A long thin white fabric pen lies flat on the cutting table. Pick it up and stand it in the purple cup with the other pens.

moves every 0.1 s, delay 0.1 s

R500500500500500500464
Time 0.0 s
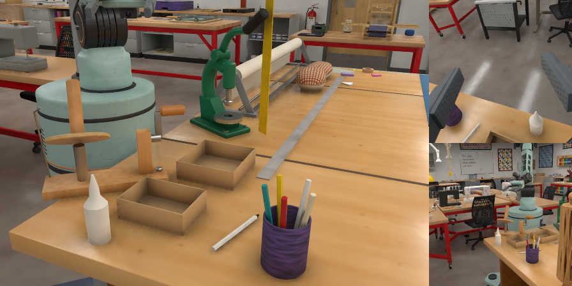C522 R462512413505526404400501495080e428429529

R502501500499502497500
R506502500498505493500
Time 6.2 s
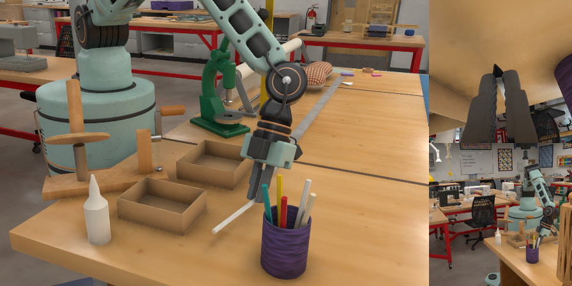C522 R518594407479593469574495433008e470480469

R508436492509511481500e456470495
R509435489510511480500
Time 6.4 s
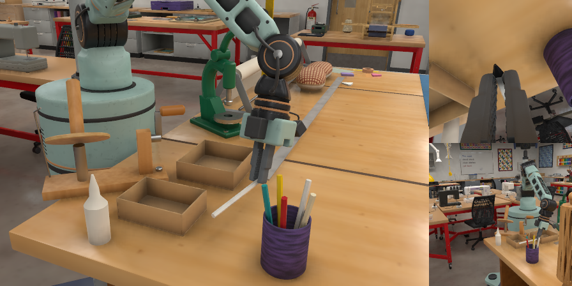C522 R519583405488596475568490428008e463474469

R510436485510512479500
R512437480511512477500
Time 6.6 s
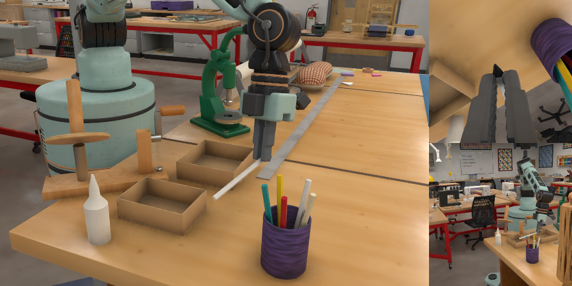C522 R521571403498598481562486423008e456471468

R514439475511513475500e465499486
R515443471512514474500
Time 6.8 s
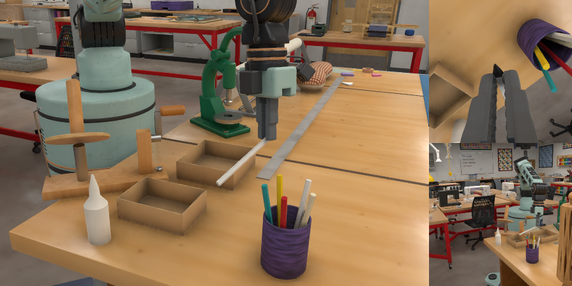C522 R523560399511599487553483417008e450470466

R513454472511513477500
R511466477509510481500
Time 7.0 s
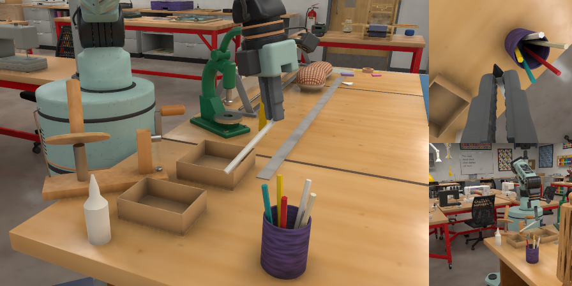C522 R526551394525597492543482412008e445472463

R507481487505506488500
R503492494
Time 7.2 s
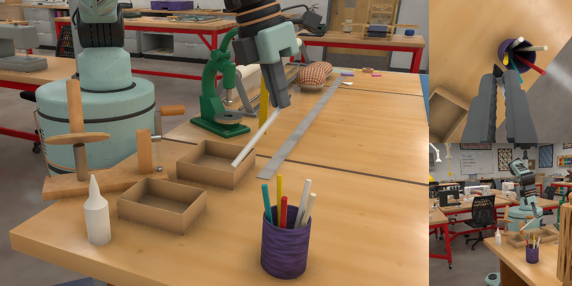C522 R527547391533594495538482409008e443473461

hold
hold
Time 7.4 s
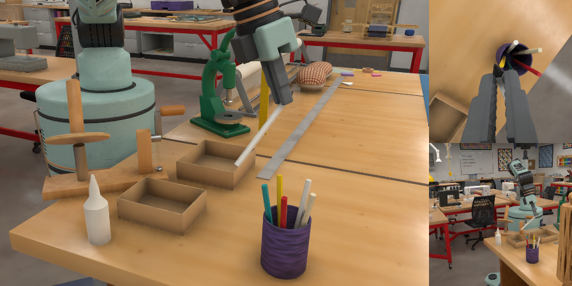C522 R528547391535594495537482409008e443474461

hold
R502495495502502496500
R505490490504504492500
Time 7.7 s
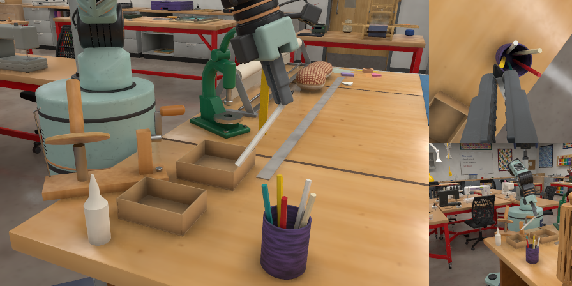C522 R528547391535594495537482409008e443474461

R508485484506507487500
R509484481508509484500
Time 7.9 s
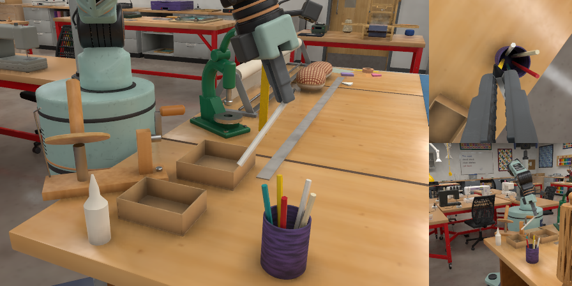C522 R529545389540592497533482407008e442476459

R510484481508511481500
R509488482509511480500
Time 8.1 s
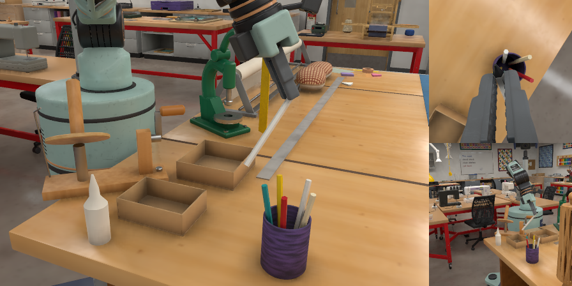C522 R530542385548587498526484405008e440479457

R508491484509511480500
R508495486509511480500e477519486
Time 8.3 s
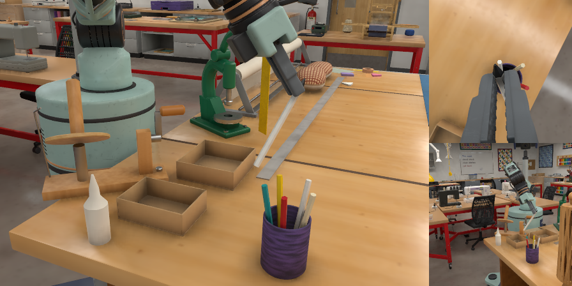C522 R532540382559581499517486403008e437482455

R507498488509511480500
R506503490509511480500
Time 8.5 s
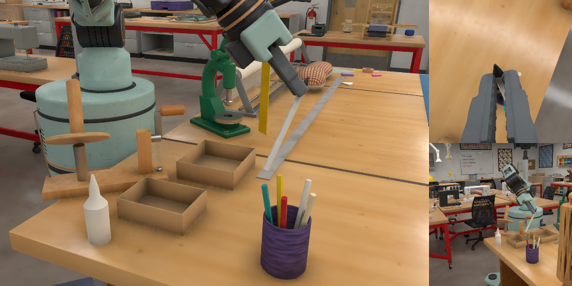C522 R534539380568574499509490401008e432485453

R505508493508510481500
R504515495507509483500
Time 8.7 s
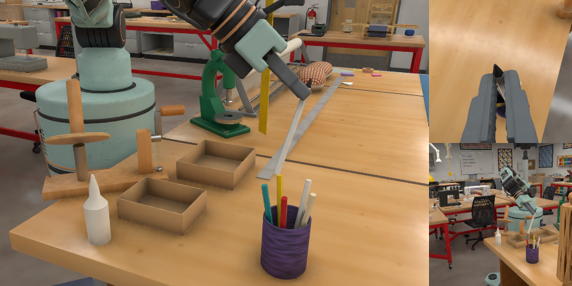C522 R535540378576565498502495400008e428488451

R502533497505507489500
R500549498
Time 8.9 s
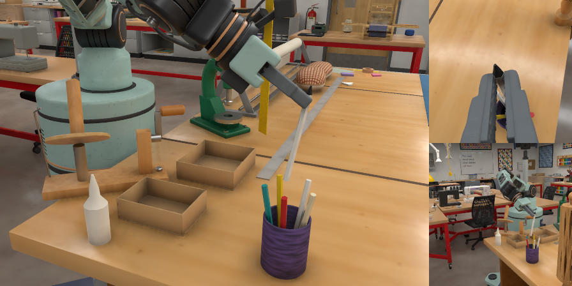C522 R535543377582557496496499400008e424492449

R500559499501501498500
R500558500e496537488
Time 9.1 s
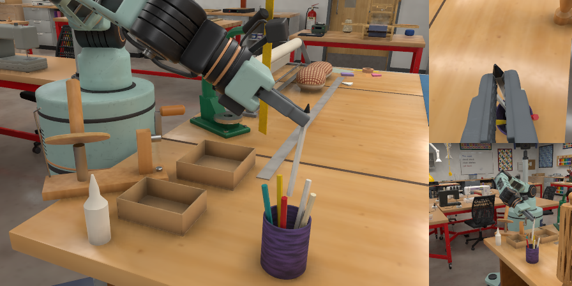C522 R535552377583555495494500400008e423498447

R500550501
R499540501
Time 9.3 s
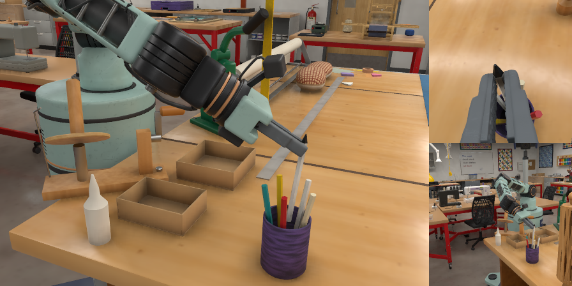C522 R535562377583555496495501400008e422504445

R500531500
R499525500
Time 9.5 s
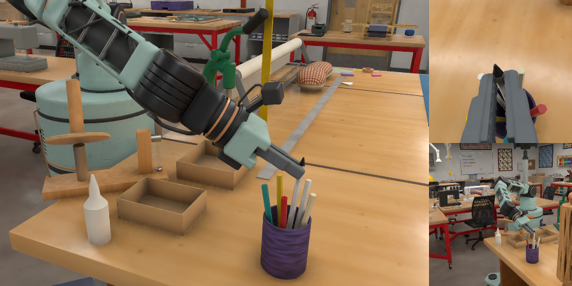C522 R535569377583555496494500400008e422508444

R500519500
R500514500
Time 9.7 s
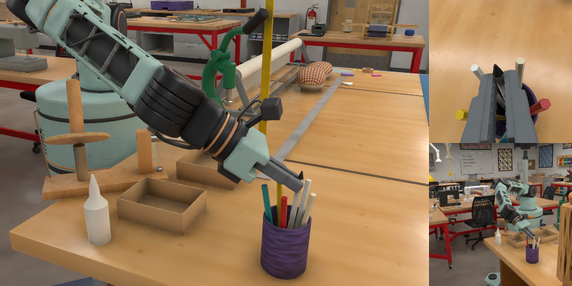C522 R535573377583555496495500400008e423510443

R500508500
hold
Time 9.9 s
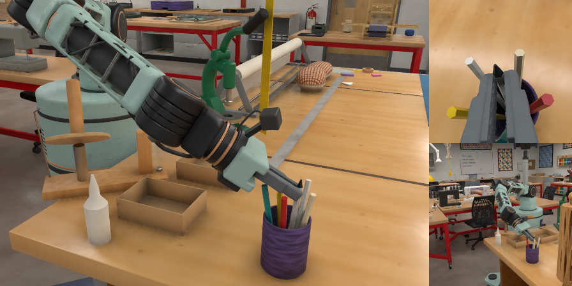C522 R535576377583555496494500400008e423511443

hold
hold
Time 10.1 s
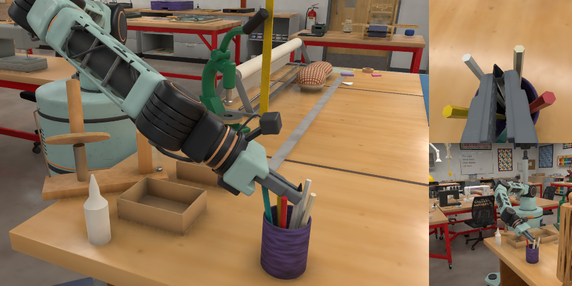C522 R535576377583555496494500400008e423512443

hold
hold
R500500501500500500510
R500500501500500500507
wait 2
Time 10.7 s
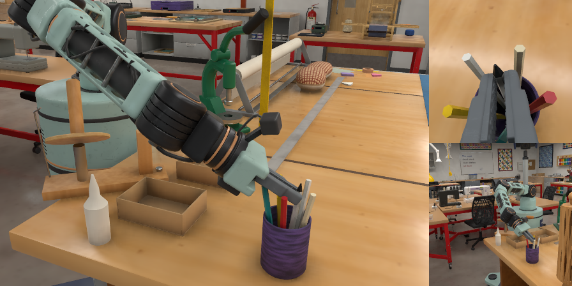C522 R535576377583555496494500400008e423512443

hold
hold
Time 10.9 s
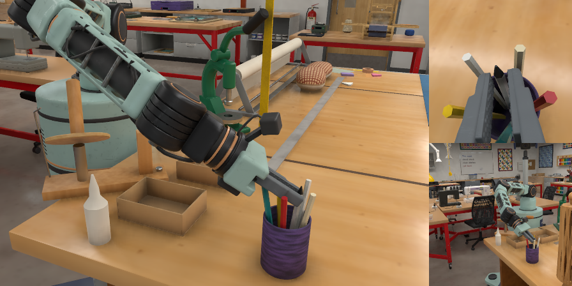C522 R535576377583555496494500400015e423512443

R498496500
R496491500
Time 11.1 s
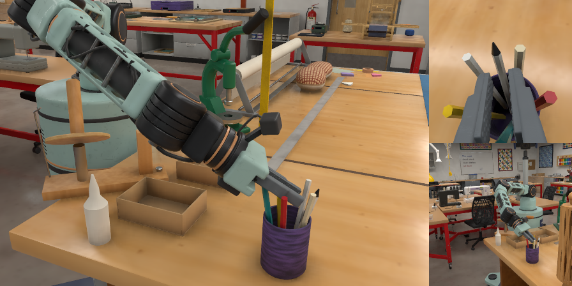C522 R535576377583555496494500400015e423511443

R492481500
R487472501
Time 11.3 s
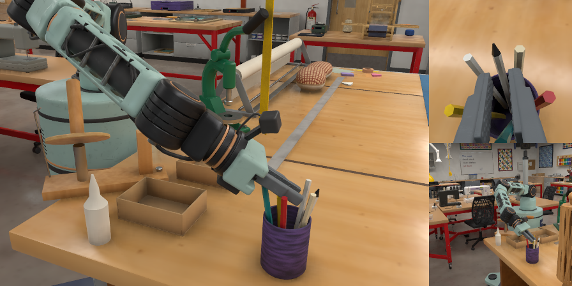C522 R535575377583555496494500400015e422509443

R485466500
R484466500
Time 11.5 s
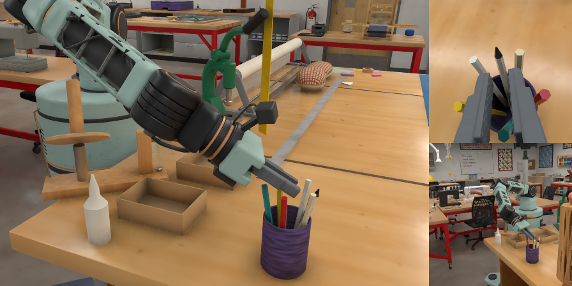C522 R532570377583555495494500400015e419505444

R488474501
R493485501
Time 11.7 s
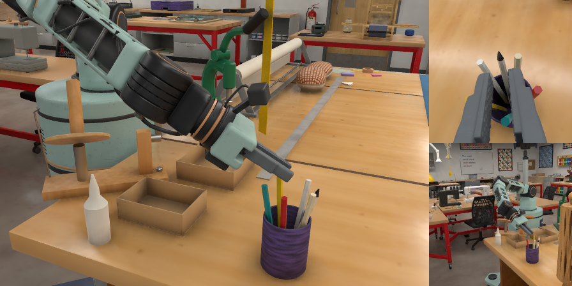C522 R530564377583555495494500400015e417501445

R497494501
hold
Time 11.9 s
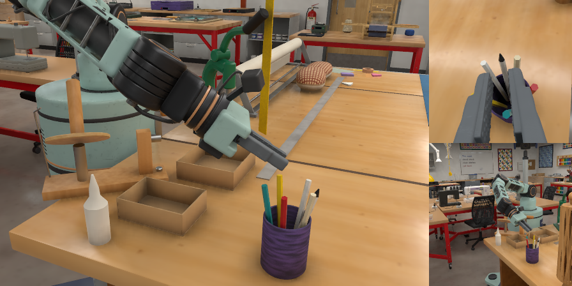C522 R529562377583555495494500400015e417500446

hold
hold
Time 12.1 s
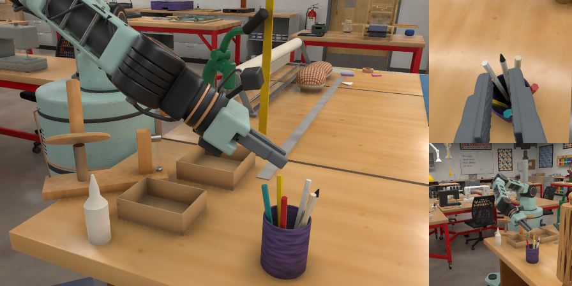C522 R528561377583555496494500400015e417500446

hold
R493488500500500500540e492495502
R486476500500500500540
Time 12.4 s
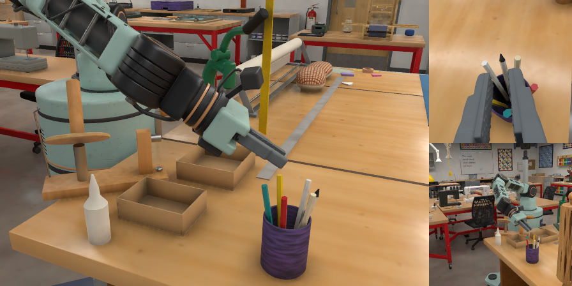C522 R529561377583555496494500400015e416500446

R478465500500500500540
R476464501500500500540
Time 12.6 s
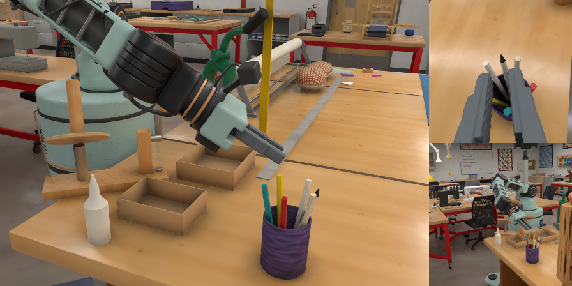C522 R526556377583555495494500400015e413496447

R479468502500500500540
R483475501500500500540
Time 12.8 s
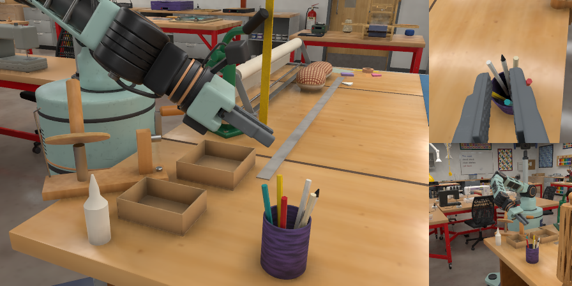C522 R522550377583555495494500400036e410492449

R489485501500500500531
hold
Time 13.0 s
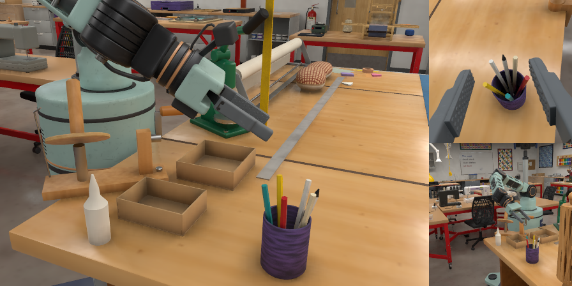C522 R519546377583555495494500400055e409490450

hold
hold
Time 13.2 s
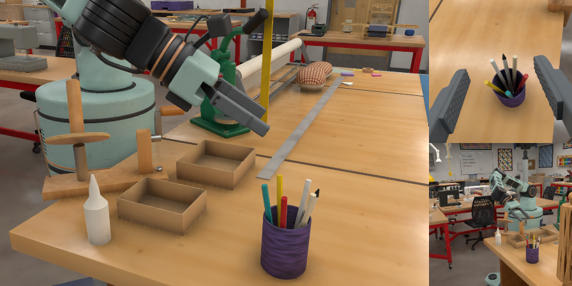C522 R518545378583555495494500400079e408489450

R500499500
hold
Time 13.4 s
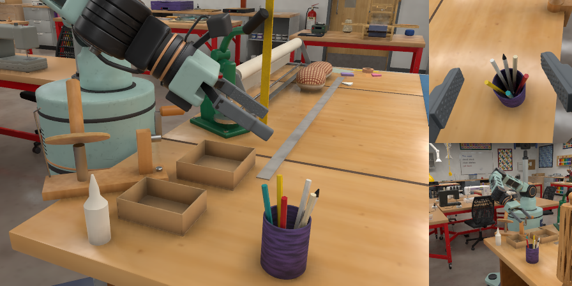C522 R518545378583555495494500400080e408489450

hold
hold
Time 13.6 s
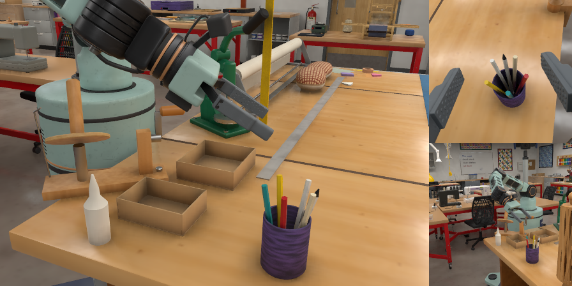C522 R518545378583555495494500400080e408489450

hold
hold
